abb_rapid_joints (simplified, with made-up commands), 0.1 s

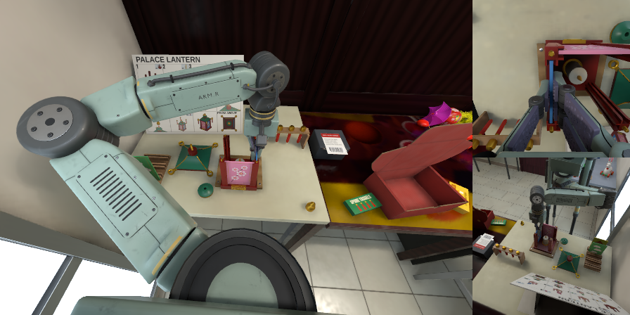R joints -61 106 74 126 -112 -93 -67, 589 -34 135, 0 0 -100, 0 100 0, 3. Torso joints 603. Base. Camera 232 5 547, 63 4 -78, 7 -100 0
MoveAbsJ [-61.2,105.9,74.2,125.9,-112.0,-93.0,-67.4], v10, fine, tool0;
g_MoveTo 2.9;
Set_torso [602.9];
Set_base [0.0,0.0,0.0];

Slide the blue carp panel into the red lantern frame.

MoveAbsJ [-61.2,105.9,74.3,126.0,-111.8,-92.9,-67.4], v10, fine, tool0;
g_MoveTo 13.9;
Set_base [-0.1,0.0,0.0];
